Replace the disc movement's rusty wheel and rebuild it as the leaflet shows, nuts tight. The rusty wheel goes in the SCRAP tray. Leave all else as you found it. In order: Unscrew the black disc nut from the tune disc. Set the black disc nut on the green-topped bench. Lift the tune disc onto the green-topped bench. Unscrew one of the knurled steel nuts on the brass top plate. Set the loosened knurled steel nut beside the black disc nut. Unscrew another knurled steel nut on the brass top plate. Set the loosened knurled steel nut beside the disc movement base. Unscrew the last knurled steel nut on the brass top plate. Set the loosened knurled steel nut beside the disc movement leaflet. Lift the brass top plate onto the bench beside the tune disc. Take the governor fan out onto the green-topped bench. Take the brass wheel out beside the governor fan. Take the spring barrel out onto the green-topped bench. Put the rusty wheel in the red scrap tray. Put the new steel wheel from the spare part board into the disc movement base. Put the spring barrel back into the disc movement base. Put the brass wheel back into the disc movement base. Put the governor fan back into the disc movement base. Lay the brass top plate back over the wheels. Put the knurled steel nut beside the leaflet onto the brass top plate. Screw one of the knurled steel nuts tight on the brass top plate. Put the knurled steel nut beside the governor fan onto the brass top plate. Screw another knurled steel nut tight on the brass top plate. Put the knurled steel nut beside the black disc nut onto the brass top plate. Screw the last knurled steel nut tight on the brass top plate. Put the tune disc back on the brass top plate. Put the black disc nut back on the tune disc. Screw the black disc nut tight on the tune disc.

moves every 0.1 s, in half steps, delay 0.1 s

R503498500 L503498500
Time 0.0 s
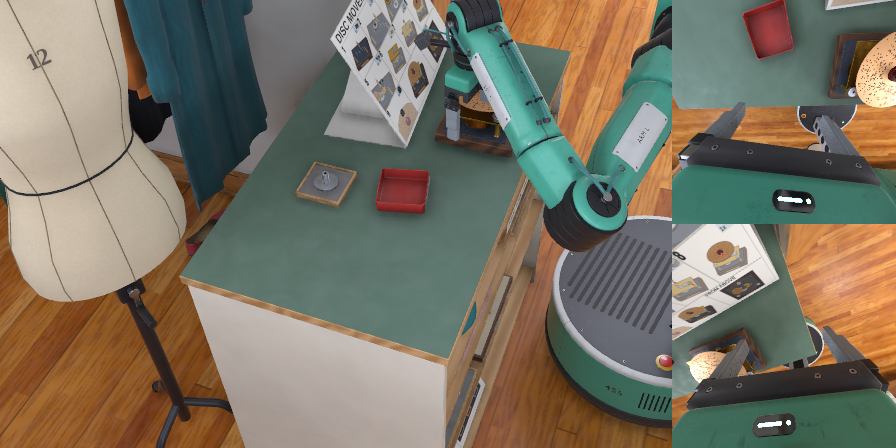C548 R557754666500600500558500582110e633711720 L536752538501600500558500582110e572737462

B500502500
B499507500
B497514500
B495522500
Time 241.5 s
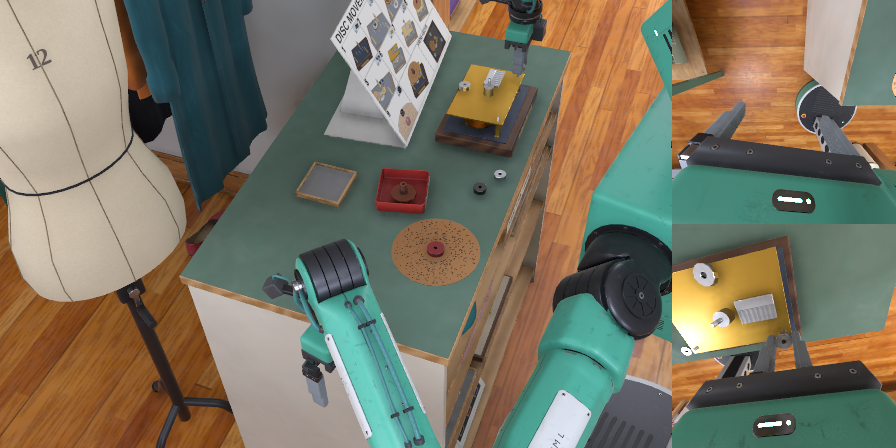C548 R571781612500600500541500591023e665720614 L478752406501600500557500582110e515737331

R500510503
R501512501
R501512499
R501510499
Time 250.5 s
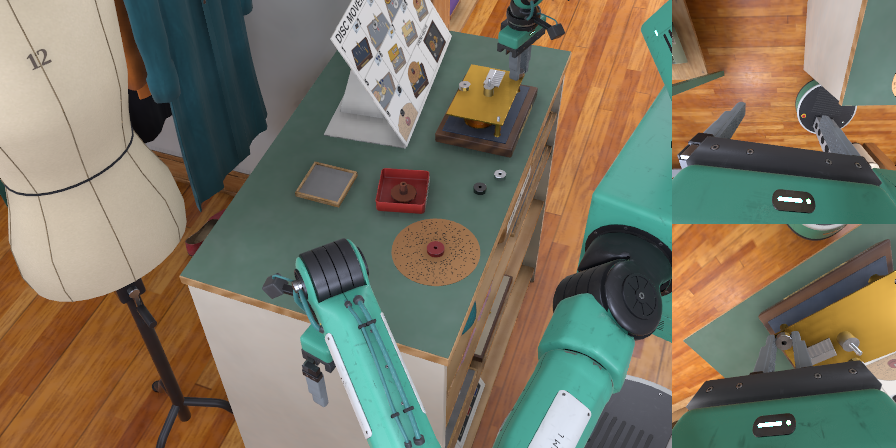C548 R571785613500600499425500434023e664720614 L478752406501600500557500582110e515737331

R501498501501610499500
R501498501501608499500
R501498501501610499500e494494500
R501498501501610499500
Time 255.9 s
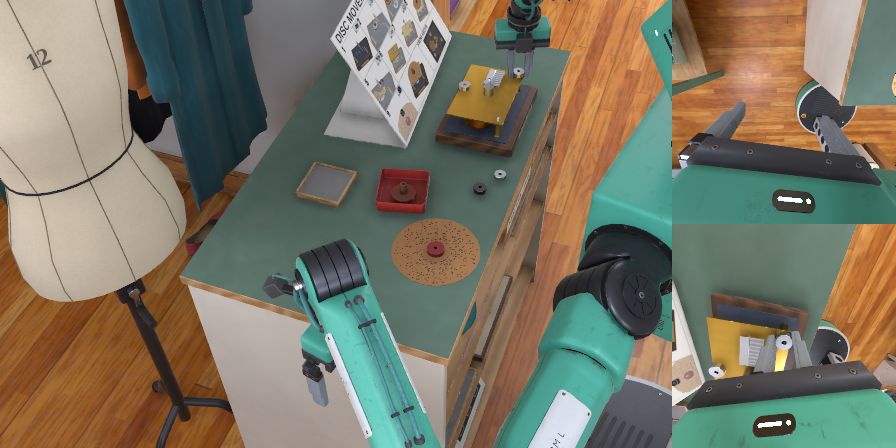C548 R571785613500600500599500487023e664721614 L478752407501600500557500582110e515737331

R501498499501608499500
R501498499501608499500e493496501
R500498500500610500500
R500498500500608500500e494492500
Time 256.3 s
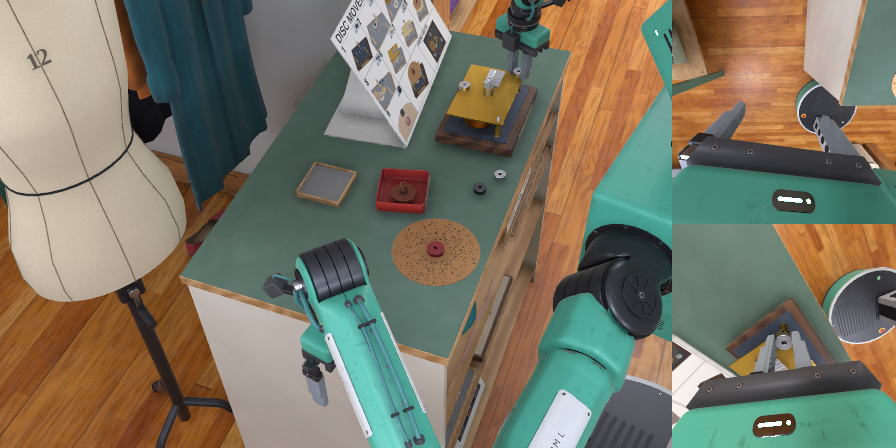C548 R571785613500600500557500418023e664720614 L478752407501600500557500582110e515737331

R500498500500608500500
R500498500501610499500
R500498500501608499500
R500498500500610500500e497492500
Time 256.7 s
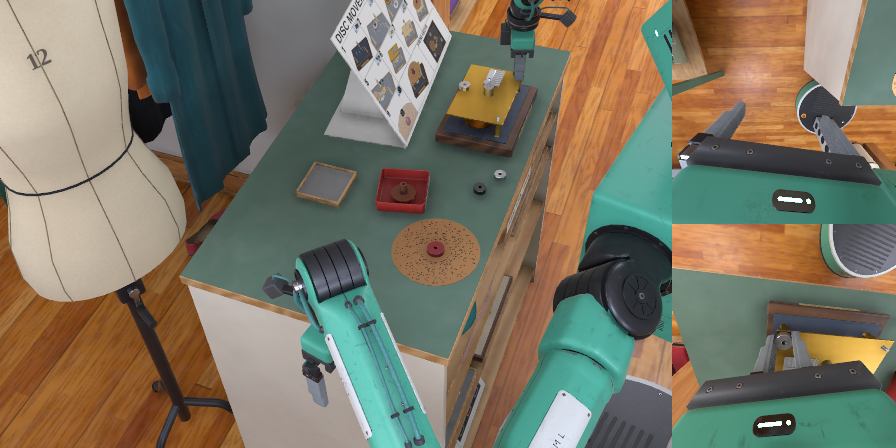C548 R571785613501600500478500403023e664720614 L478752406501600500557500582110e515737331

R500498500500610500500
R500498500501608499500
R500498500501610499500
R501498501501610499500e497494500
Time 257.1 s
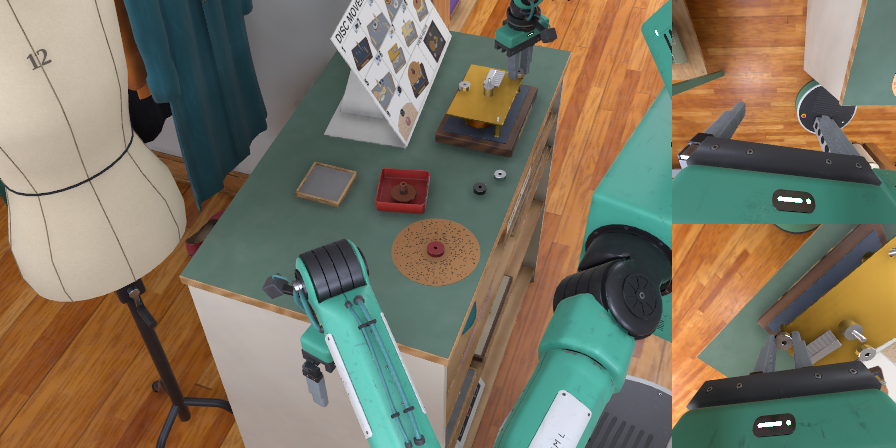C548 R571785613500600499413500451023e664719614 L478752406501600500557500582110e515737331

R501498501501610499500
R501498501501608499500
R501498501501608499500e494492500
R501498501501608499500
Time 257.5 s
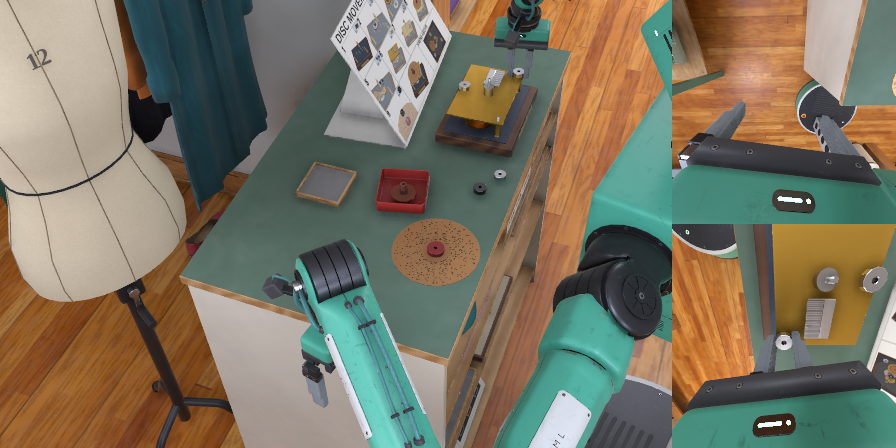C548 R571785613499600499405500531023e664719614 L478752406501600500557500582110e515737331

R501498501500610497500
R501498501500602497510
R501498501500562497508
R503498500500522497500
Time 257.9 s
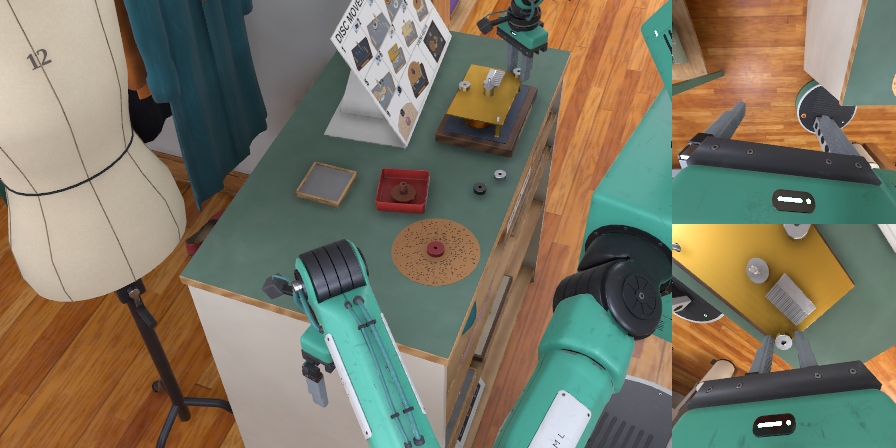C548 R571785613499600500453500588033e664719614 L478752406501600500557500582110e515737331

hold
R501498499500492500500
R501498499499454501500e497496500
R501500499499414501500
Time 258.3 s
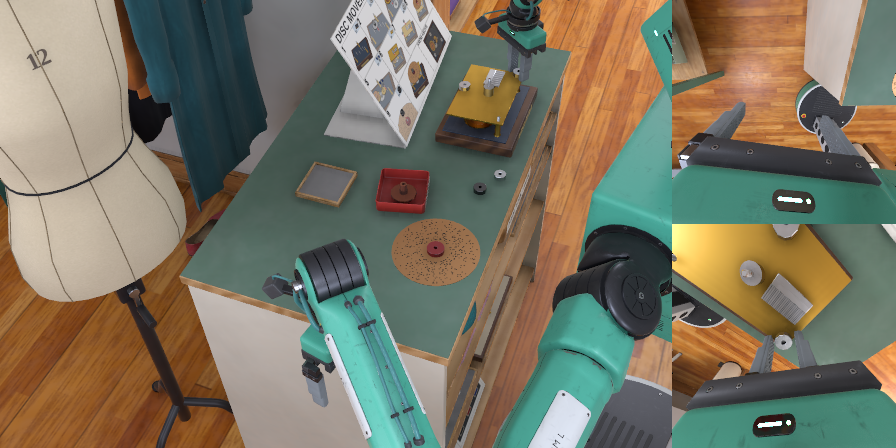C548 R571785613500600500451501587031e664719614 L478752406501600500557500582110e515737331

R503500500501396501500
R503500500500396500500e499502501
R501498499500394500500
R501498499499392501500e497498500
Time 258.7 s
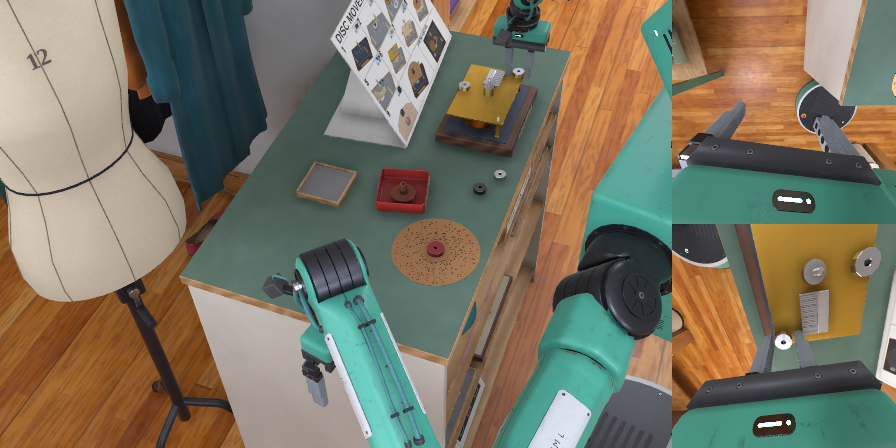C548 R571785613501600500404501528031e664719614 L478752406501600500557500582110e515737331

R503498500499392501500
R503498500500394500500
R501500499500394500500e499500501
R501500499499394501500
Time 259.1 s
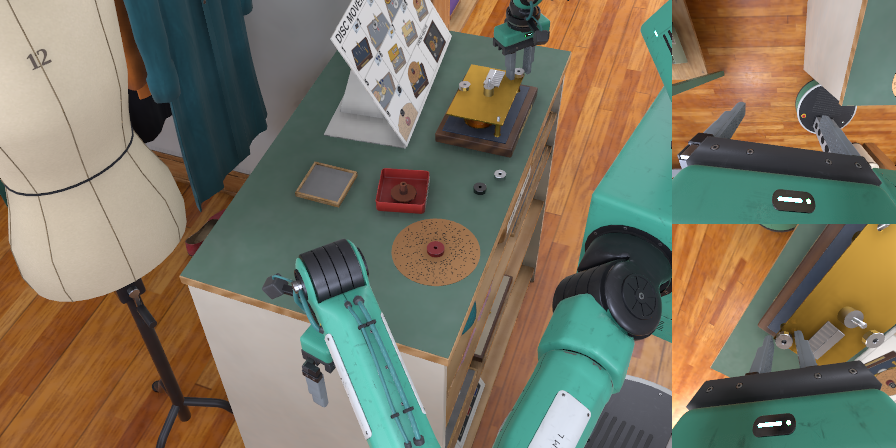C548 R571785613501600500414501449031e664720614 L478752406501600500557500582110e515737331

R501498499499394501500
R503498500499394501500e500500500
R503498500500394503500
R501498499500394503500
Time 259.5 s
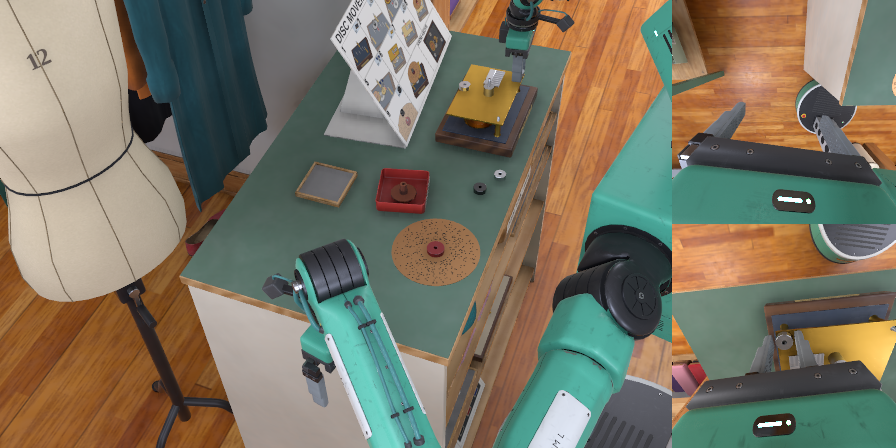C548 R571785613500600500478500402031e664720614 L478752406501600500557500582110e515737331

R501498499500394500500e496500501
R501498499500394500500
R501498499500392500500
R503500500500394500500e497498500
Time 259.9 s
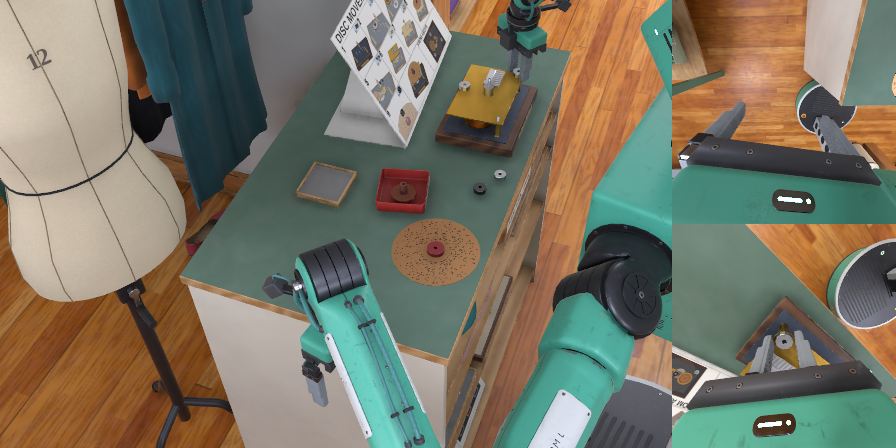C548 R571785613500600500556500417031e664720614 L478752406501600500557500582110e515737331

R503498500499394501500
R501498499499394501500
R501500499500394500500
R503498500500402500500e497494500
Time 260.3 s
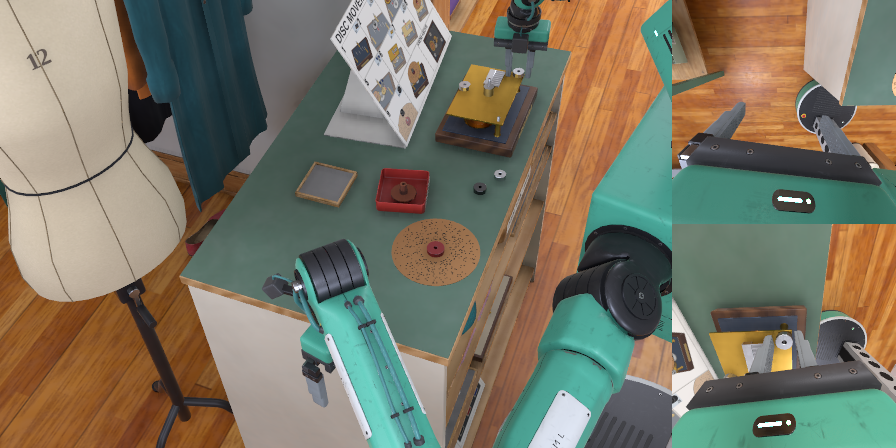C548 R571785613500600500599500484031e664721614 L478752406501600500557500582110e515737331

R503498500500440500500
R501498499500478500500
hold
R500498500500502500469
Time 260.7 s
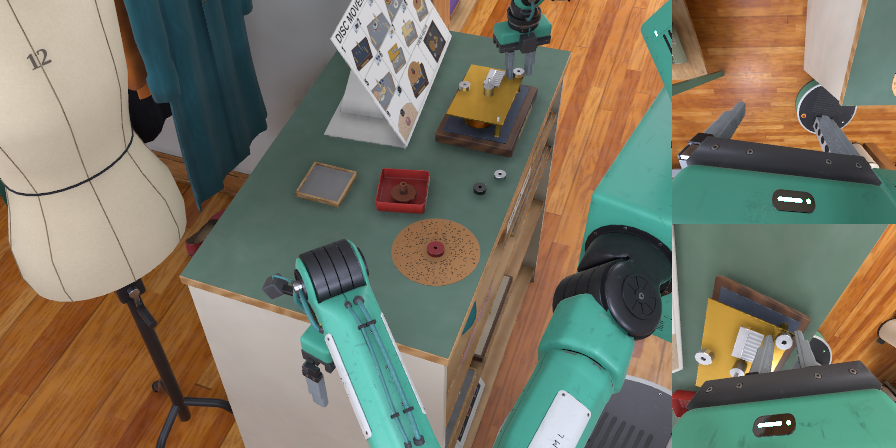C548 R571785613500600500598500522031e664720614 L478752406501600500557500582110e515737331

hold
hold
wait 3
R501498499500542500500
R501498499500584500500
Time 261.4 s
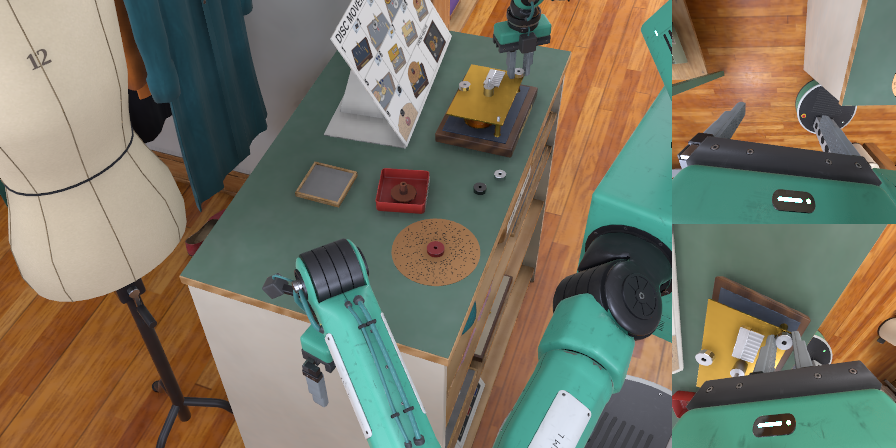C548 R571785613500600500598500521023e664720614 L478752406501600500557500582110e515737331

R501498499500598500500
R501498499500598500500e497494500
R501498499500600500500
R500498500501600499500
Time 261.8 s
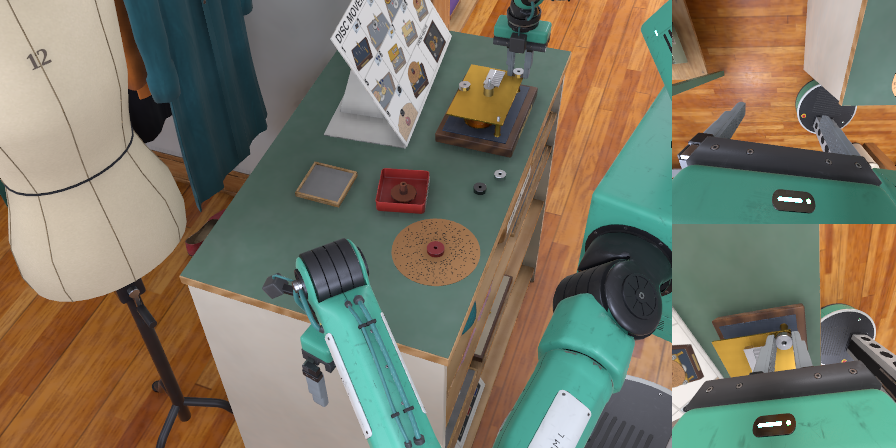C548 R571785613500600500589500454023e664720614 L478752407501600500557500582110e515737331

R500498500501598499500
R500498500500600500500e497494500
R500498500500600500500
R500498500501598499500
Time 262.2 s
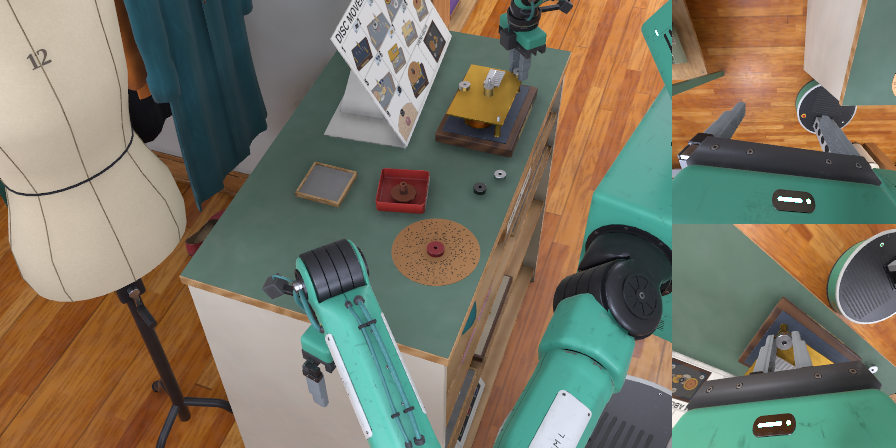C548 R571785613500600500532500405023e664720614 L478752406501600500557500582110e515737331

R500498500501600499500
R500498500500600500500e497496500
R500498500501600501500
R500498500503600500500
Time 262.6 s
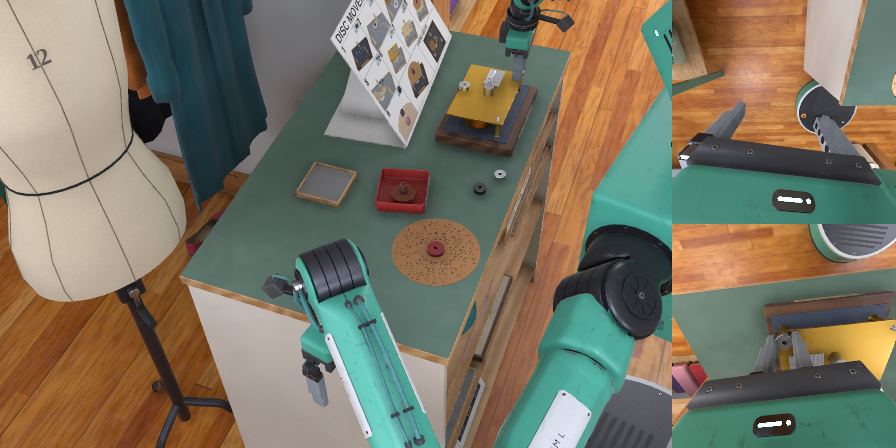C548 R571785613501600500458500409023e664720614 L478752406501600500557500582110e515737331

R500498500501600499500e496496501
R501498501501600499500
R501498501501600499500
R501498501501598499500e494494500
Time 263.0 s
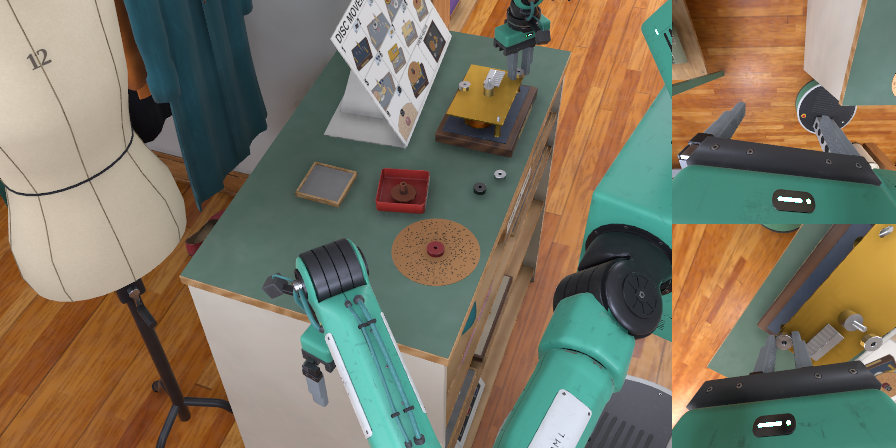C548 R571785613500600499407500464023e664720614 L478752406501600500557500582110e515736331

R501498501501598499500
R501498501501598499500
R501498499501594499500
R501498499501586499500e494492500
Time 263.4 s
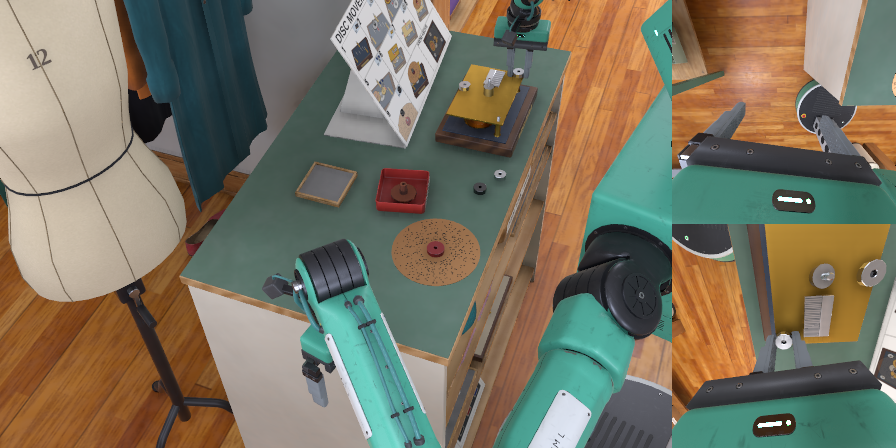C548 R571785613500600500407500536023e664719614 L478752406501600500557500582110e515737331

R501500499500574500500
R500498500500560500500
R501498501500546500500
R501498501500534500500
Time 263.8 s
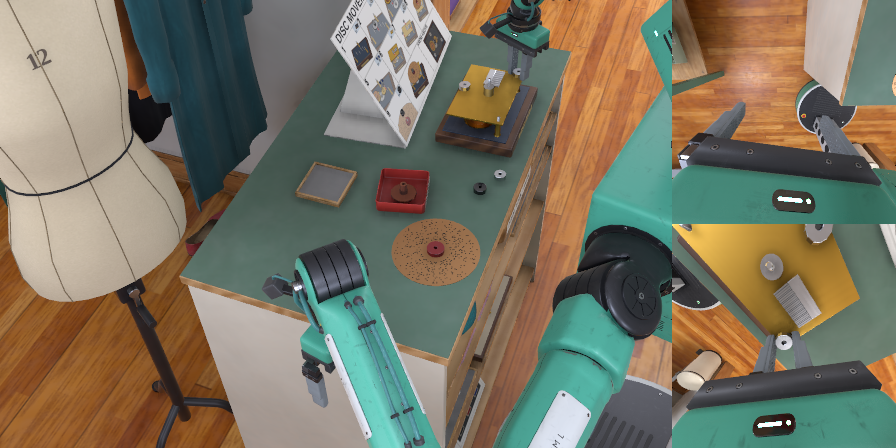C548 R571785613500600500439500579024e664719614 L478752406501600500557500582110e515737331

R500498500500520500500
hold
hold
R500498500500502500510
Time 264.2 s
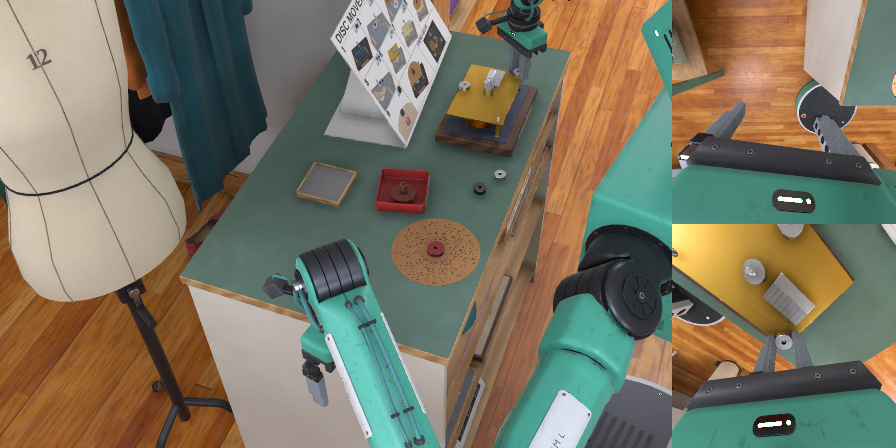C548 R571785613500600500452500588023e664719614 L478752406501600500557500582110e515737331

R503498500500502500507
R503500500
hold
R501496499
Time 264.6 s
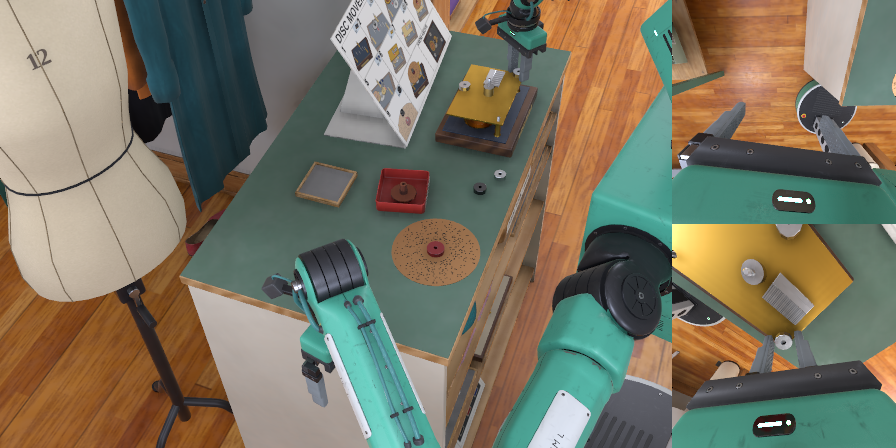C548 R571786613500600500453500588030e664719614 L478752406501600500557500582110e515737331

R501484499
R501468499500496500500
R500444492500478500500
R497428480500456500500e494474497
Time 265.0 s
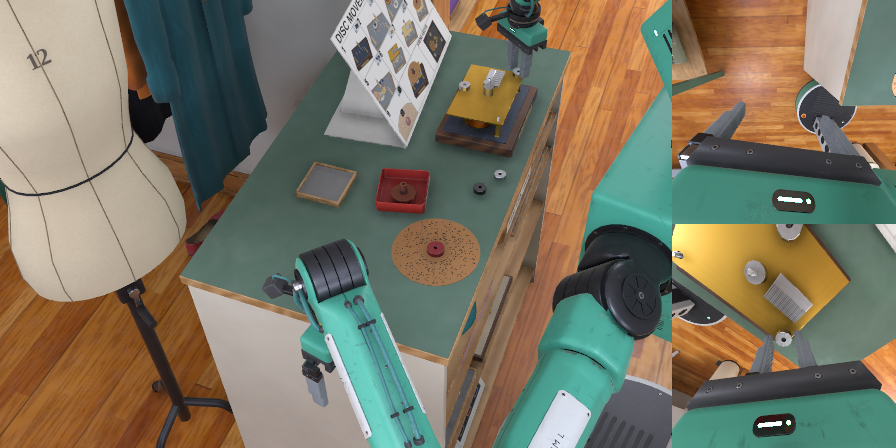C548 R571782613500600500452500588030e664718614 L478752407501600500557500582110e515737331

R489436455500426500500e486474500
R482460431499402501500e470476501
R479492419500392500500
R476512414500388500503
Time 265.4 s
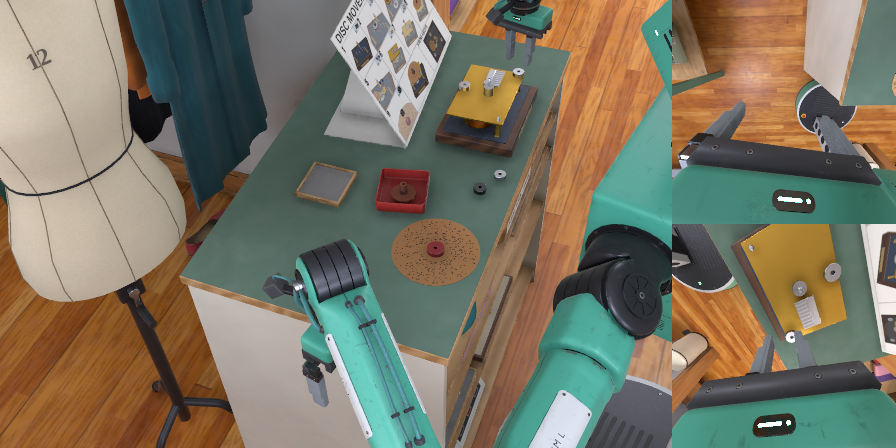C548 R569770603500600500414500551030e661713614 L478752406501600500557500582110e515737331

R478524412497386500500
R478528412497386500500e445494507
R479530414499388501500e439490504
R479528414499390501500e435494502
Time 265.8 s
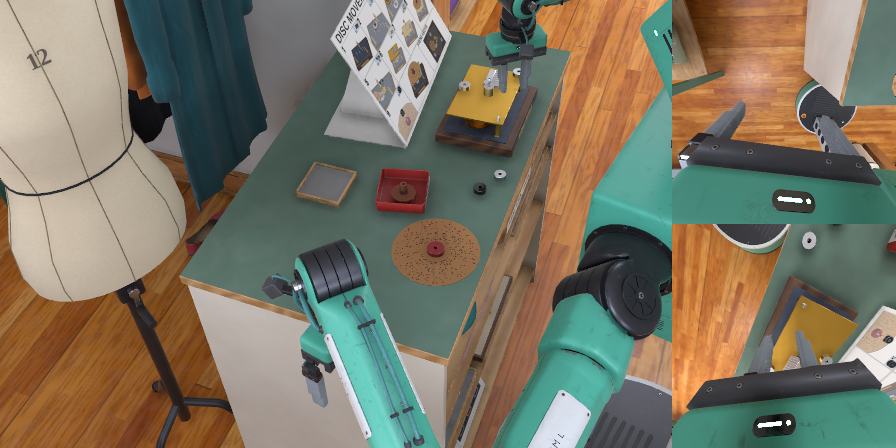C548 R563774584501600500406501467033e650712615 L478752406501600500557500582110e515737331

R478528415499390501500e428500501
R478530415499388501500e422502498
R479536419499390501500e419506495
R482546425499396501500e421514494
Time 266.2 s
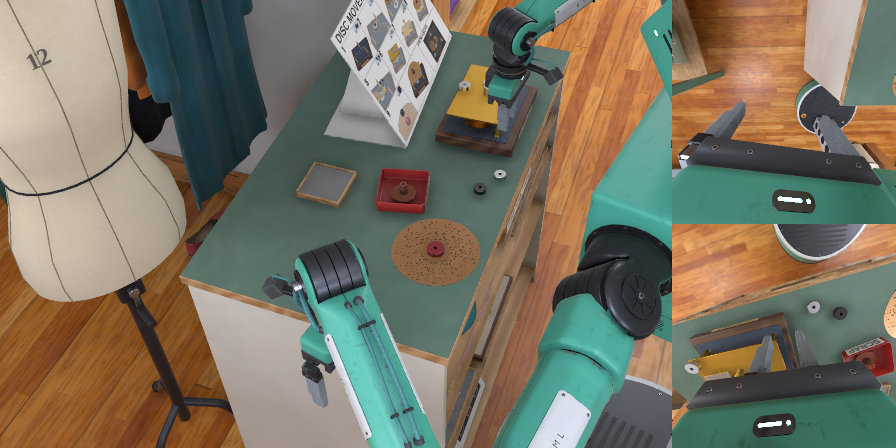C548 R558781565501600501463501407033e634711615 L478752406501600500557500582110e515737331

R488552445499424501500
R493554465499452501500
R499542484499476501500
R501526496
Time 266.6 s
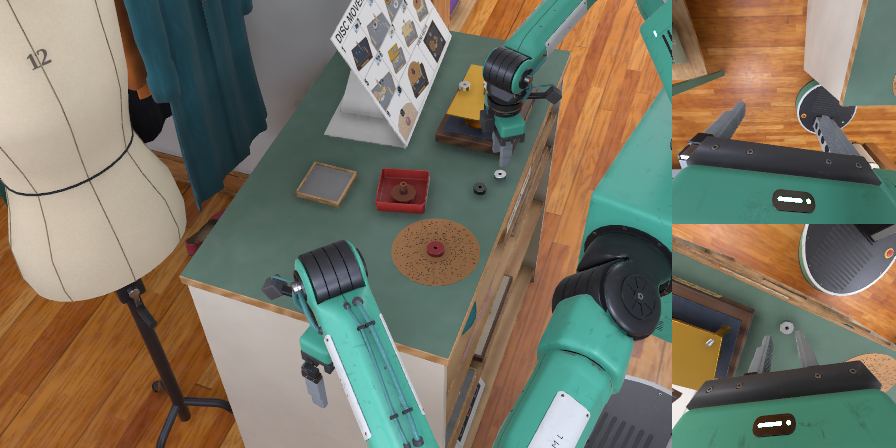C548 R554793552500600501522501402033e620715614 L477752406501600500557500582110e515737331

R503512500
R503502500500502500500
hold
hold
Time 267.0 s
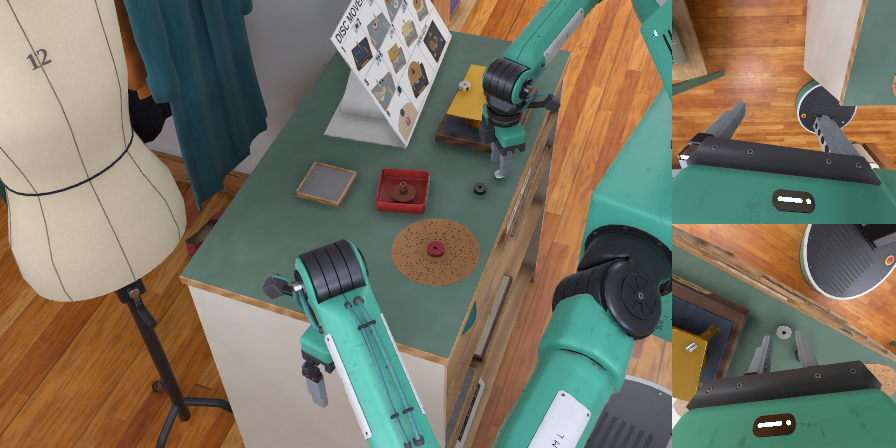C548 R554796552500600500525500403033e619717614 L478752406501600500557500582110e515737331

hold
R503512503
R504528501
R503534500
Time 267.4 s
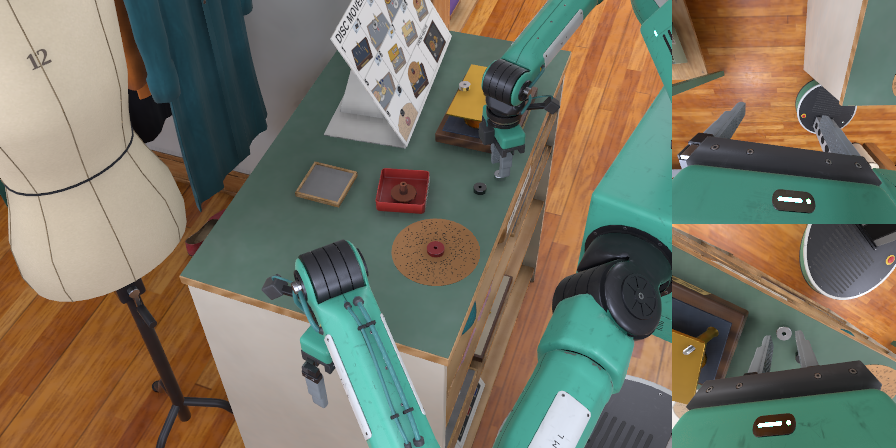C548 R554798552500600500524500403033e619718614 L478752406501600500557500582110e515737331

R503528500
R503516500
hold
hold
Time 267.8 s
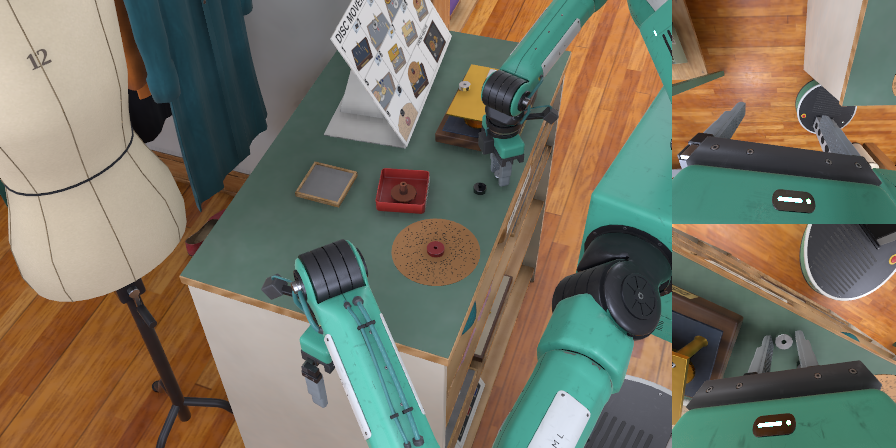C548 R554804552500600500524500403033e617721614 L478752406501600500557500582110e515737331

R503498500500500500466
hold
hold
hold
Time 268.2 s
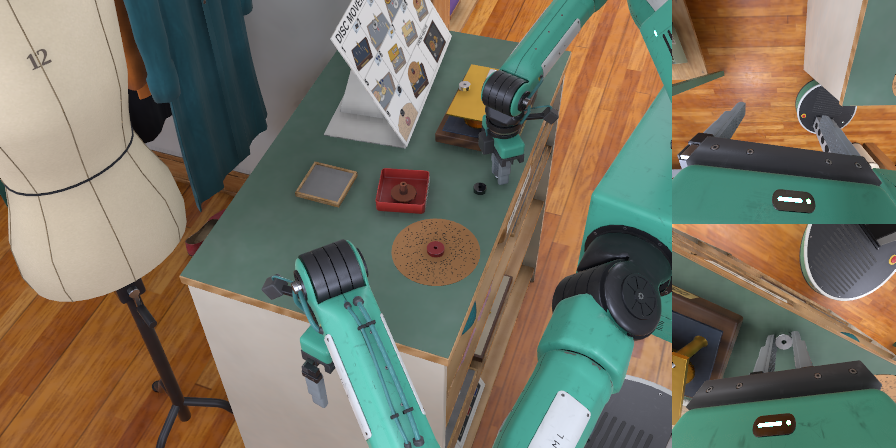C548 R554803552500600500524500403023e617721614 L478752406501600500557500582110e515737331

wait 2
R501486501500496500500
R503472503500488500500e503480497
R503464506500464500500e513474501
R503462511499436501500e517480500
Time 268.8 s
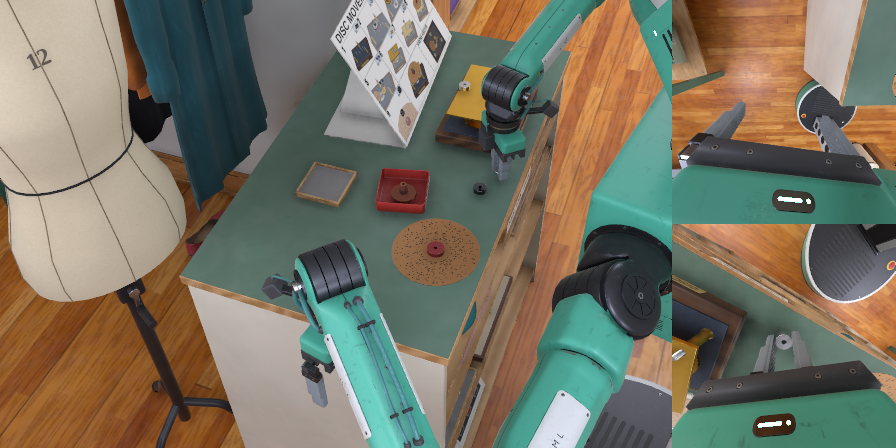C548 R554800552500600500532500405023e618719614 L478752406501600500557500582110e515737331

R503462517499412501500e521488502
R504464521500400500500e521488502
R506466525500394500500e528490503
R504468527499392499500e524492502
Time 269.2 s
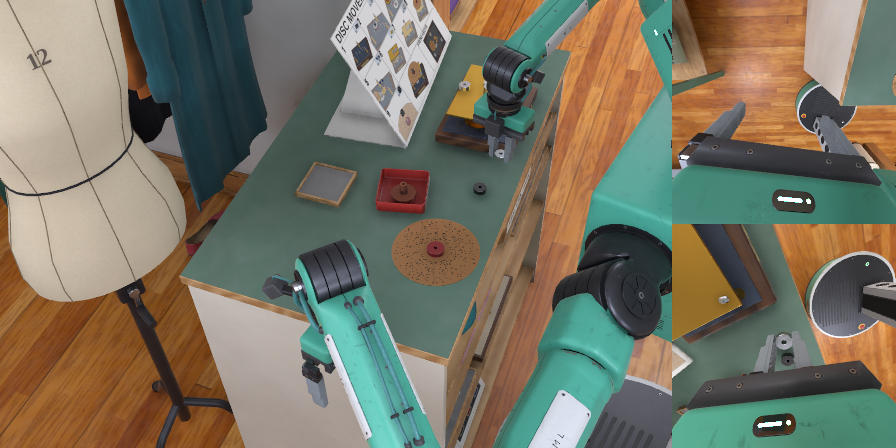C548 R554792556500600500585500447023e623715615 L478752406501600500557500582110e515737331

R503468528500392500500e525494503
R504470530500392500500e527498504
R505472531500392500500e530500504
R504474533500394500500e524500502
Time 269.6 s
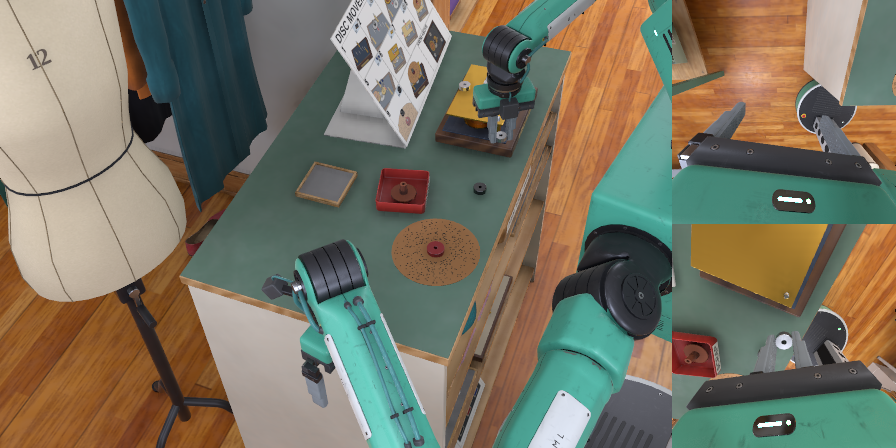C548 R555785562500600500596500527023e629714615 L478752406501600500557500582110e515737331

R504474533500392500500e525502503
R504474533499394499500e523502503
R504478535499394499500e523504503
R504482535500402500500e523504503
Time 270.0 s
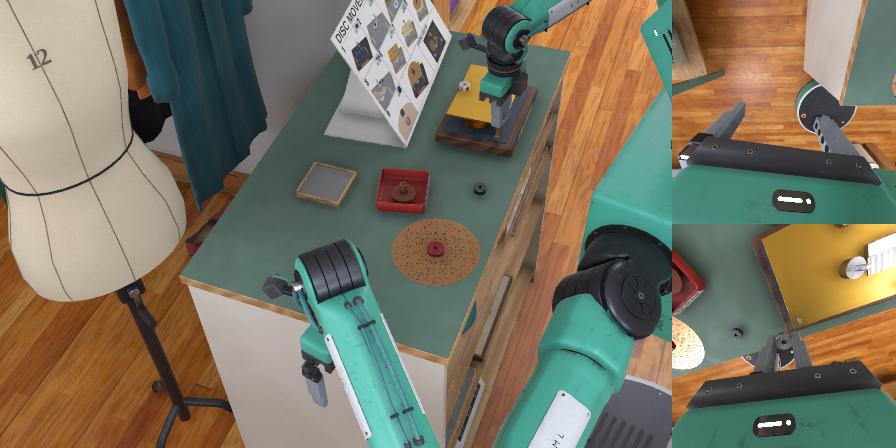C548 R555779570500600500547500588023e635714616 L478752406501600500557500582110e515737331

R505492534500428500500e518506502
R505502531500456500500
R504512518500478500500
R503518506
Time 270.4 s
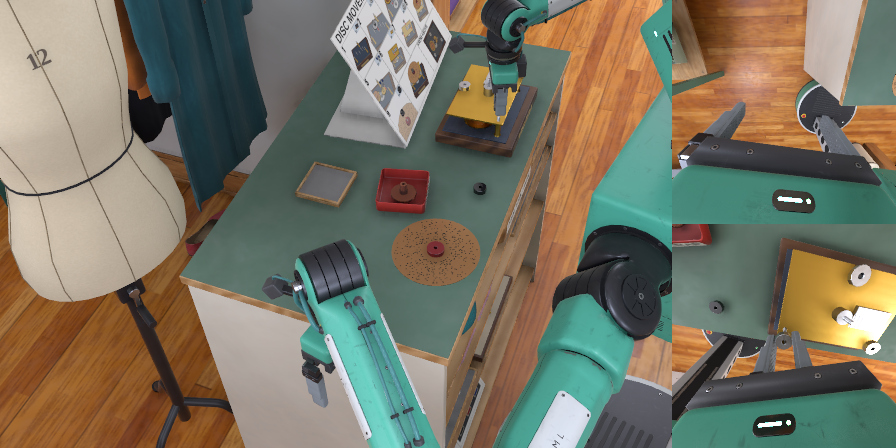C548 R556779577500600499500501600023e640716616 L478752406501600500557500582110e515737331

R501512499501500501500
R501502499
hold
hold
hold
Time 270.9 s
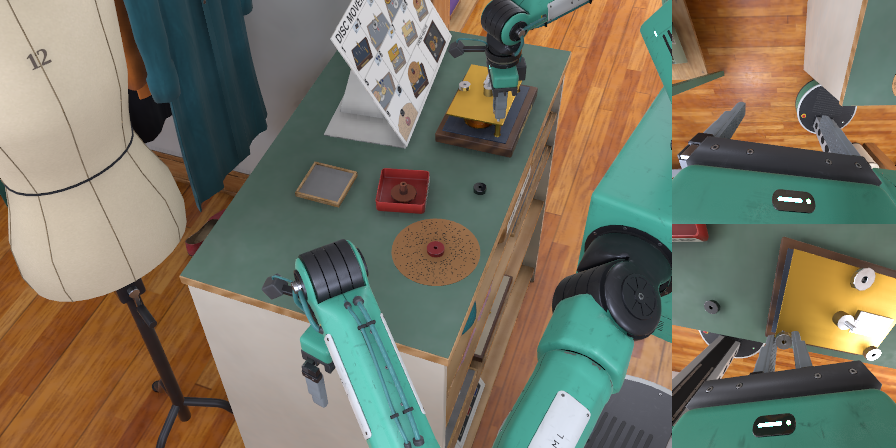C548 R556781577500600500499500600023e640717617 L478752406501600500557500582110e515737331

R503504500
R501508499
R501510499
R501512499
R503512500
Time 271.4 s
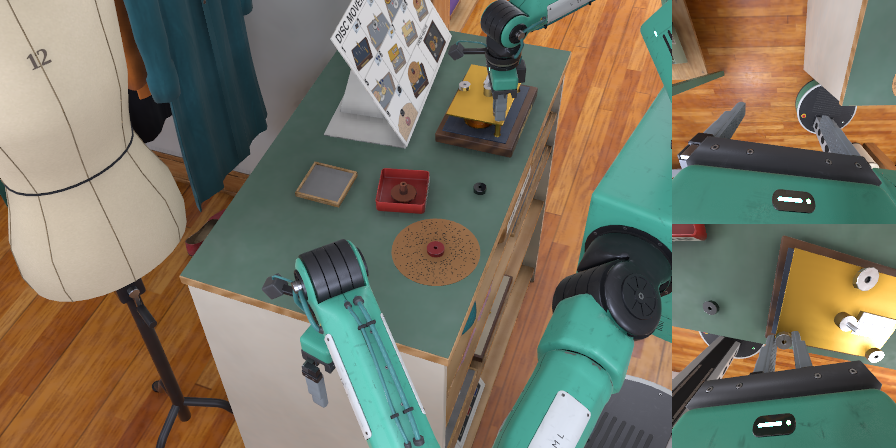C548 R556783577500600500499500600023e640718617 L478752406501600500557500582110e515737331

R503508500
R503504500
hold
hold
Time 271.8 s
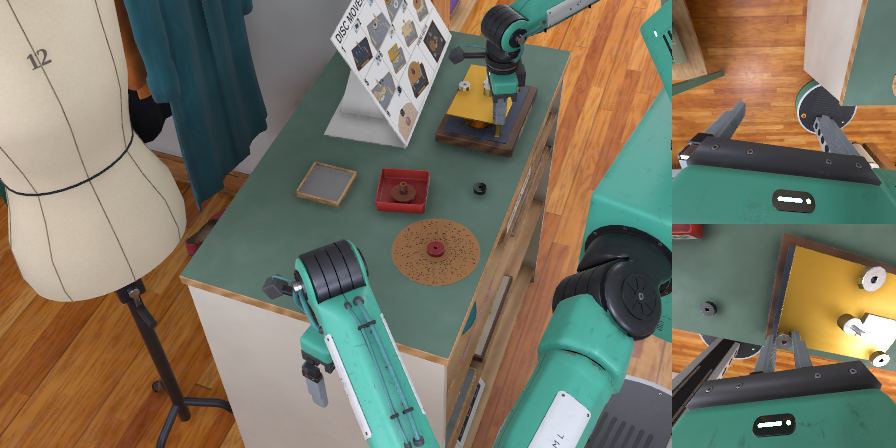C548 R556785577500600500499500600023e640719617 L478752406501600500557500582110e515737331

R501500501500546500500
R501500501500592500500e496494499
R501500501500608500500
R501500501500610500500
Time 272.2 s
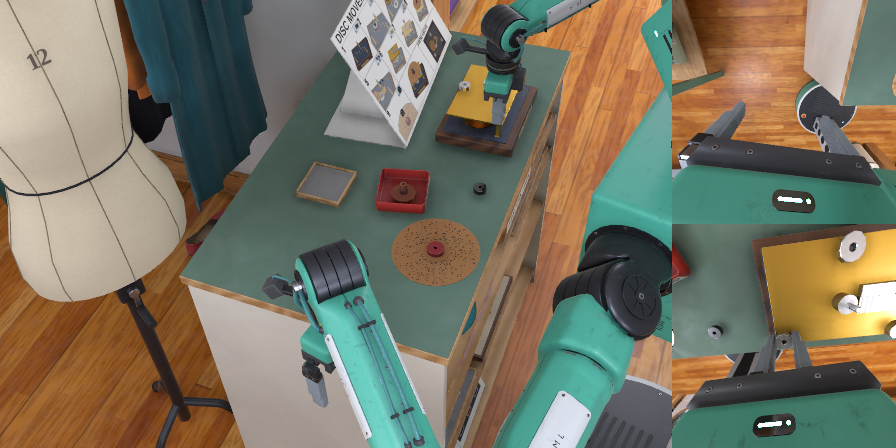C548 R556785577500600500543500590023e640718617 L478752406501600500557500582110e515737331

R501500501501608499500e493494499
R501500501501610499500
R501500501501610499500e497494500
R501500501501608499500
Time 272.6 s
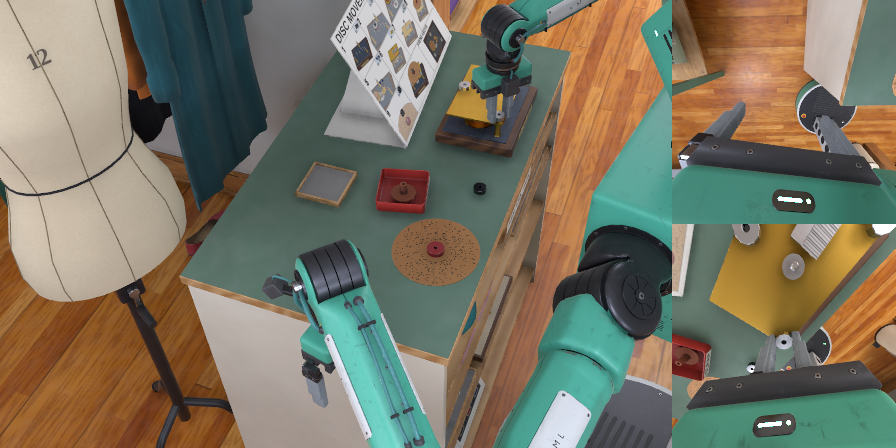C548 R556785577500600500596500529023e640717617 L478752406501600500557500582110e515737331

R501500501501608499500e497494500
R501500501501608499500
R501500501501610499500e493494499
R501500501501608499500
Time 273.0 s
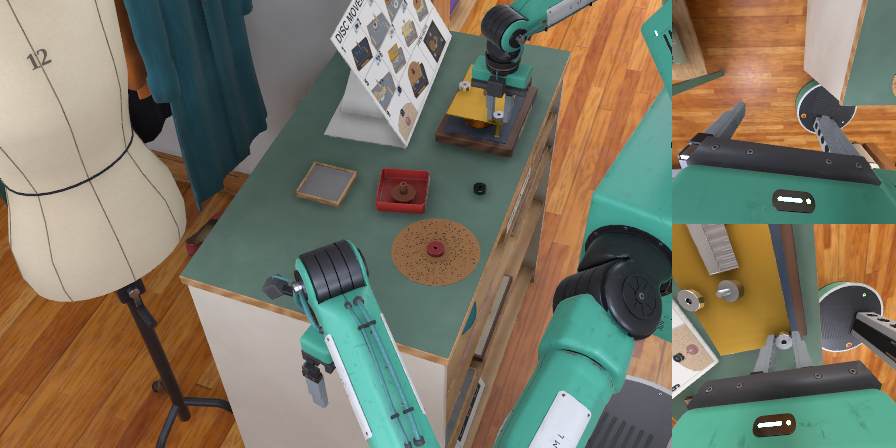C548 R556785577500600500586500449023e639716616 L478752406501600500557500582110e515737331

R501500501501610499500e496490499
R501500501501610499500
R501500501501610499500
R501500501501610499500e497492500
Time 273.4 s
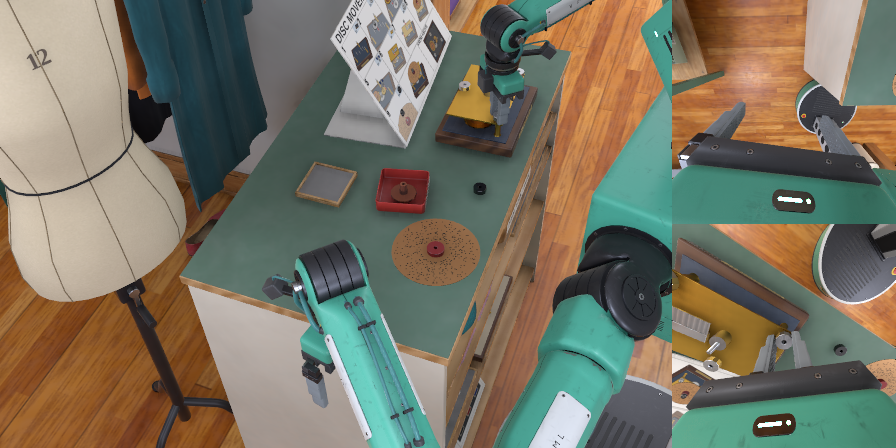C548 R556785577500600500520500402023e639715616 L478752406501600500557500582110e515737331

R501500501503610500500
R501500501503610500500
R501500501501608499500e496492499
R501500501501608499500
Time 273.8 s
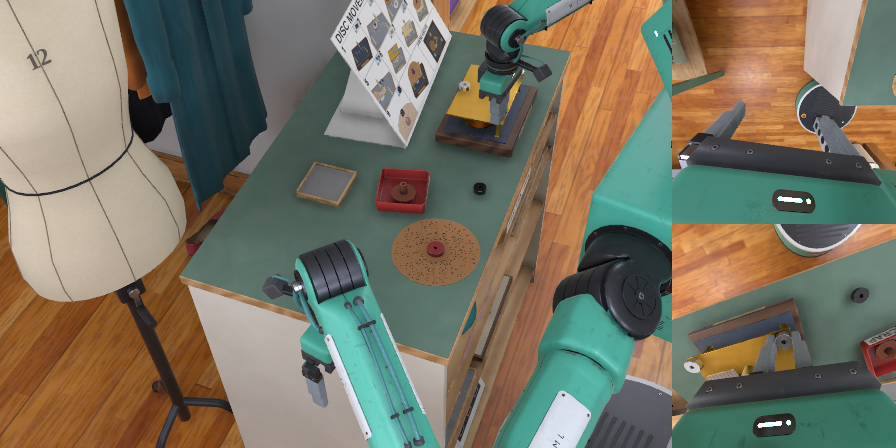C548 R556785577500600500440500420023e639714616 L478752406501600500557500582110e515737331

R501500501503610500500
R501500501503608500500e496492499
R501500501501608499500
R501500501501608499500e492490497
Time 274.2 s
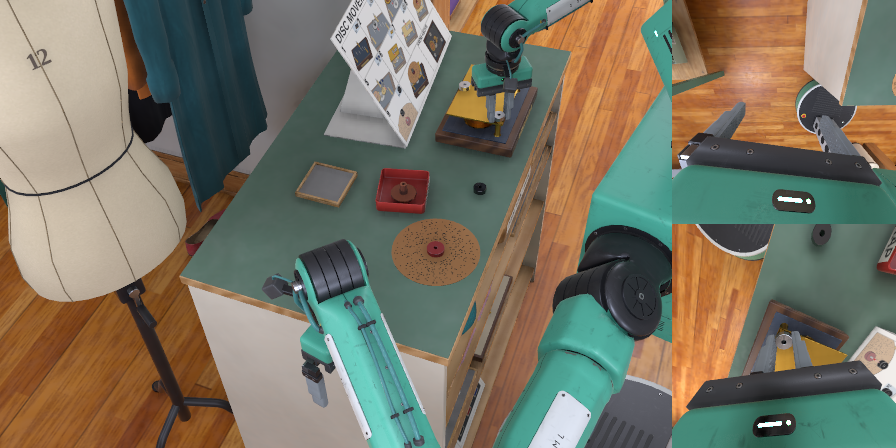C548 R556785577500600500401500490023e639713616 L478752406501600500557500582110e515737331

R501500501501610499500
R501500501501602499510
R501500501501562499508
R503500500499512499500
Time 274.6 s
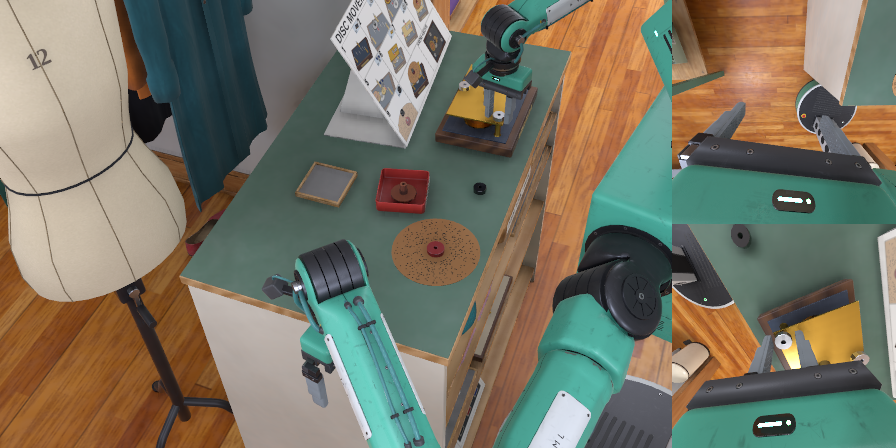C548 R556785577500600500421500562032e639711616 L478752406501600500557500582110e515737331

R504500499499456499500e497498500
R504498499500412500500
R501498499499394501500
R501500501499392501500e497504500
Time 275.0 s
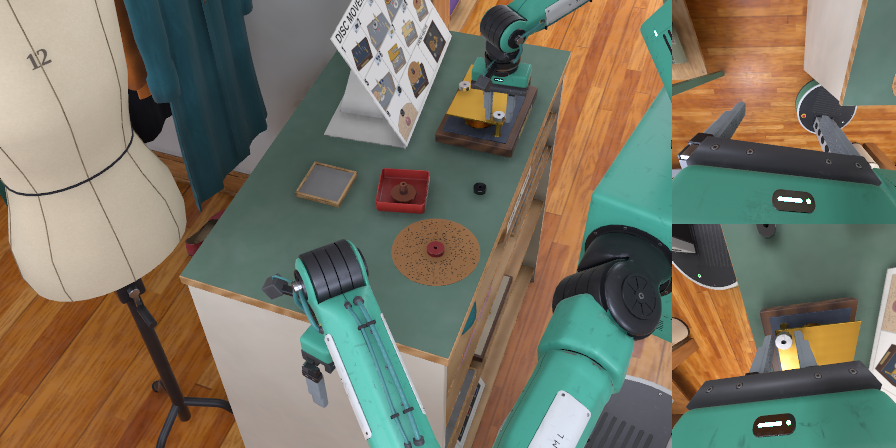C548 R556785577500600500403501525031e639712616 L478752406501600500557500582110e515737331

R501500501500392500500
R503498500500392500500
R504498499499390501500e501506501
R503498500499390501500
